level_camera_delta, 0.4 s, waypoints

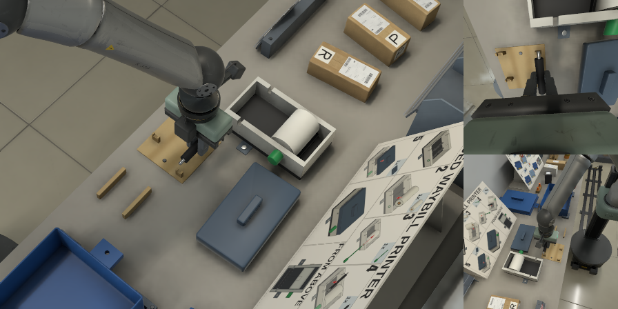R -1 1193 685, 0 100 0, 78 0 -62, 15. Base. Camera 1245, 4 87 49, 100 -5 0

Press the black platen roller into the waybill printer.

R554476545500500500486 B500500500
